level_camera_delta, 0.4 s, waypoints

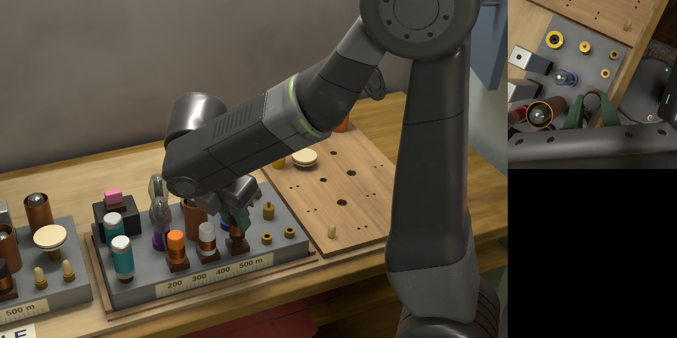R -23 654 762, 21 94 27, 79 0 -61, 24. Base. Camera 1575, 1 59 81, 100 -1 0

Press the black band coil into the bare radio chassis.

R500507501500500500476 B500500500
